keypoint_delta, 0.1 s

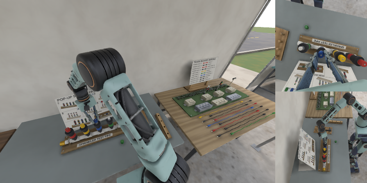R -302 555 384, 10 99 -9, -67 -1 -74, 25. Base. Camera 754, 0 62 78, 100 0 0

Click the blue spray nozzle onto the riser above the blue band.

R501511500494500493506500507 B500500500
